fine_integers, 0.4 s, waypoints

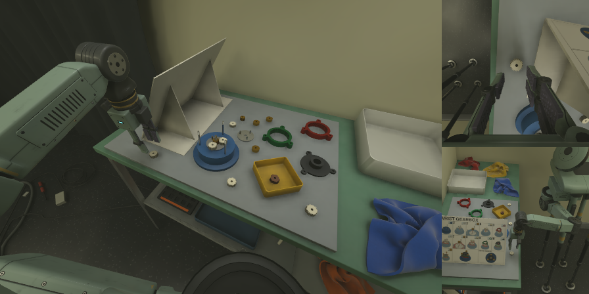R 536 361 86, 10 -1 -99, 99 -1 10, 38. Base. Head 18 45. Camera 233 25 458, 67 22 -71, 31 -95 0
53570,36104,8624,21760,21527,966,3754,0,0,0,3145,7859

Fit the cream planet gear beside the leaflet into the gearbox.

53907,36845,7898,21822,21530,1115,3755,-2,17,0,3134,7857
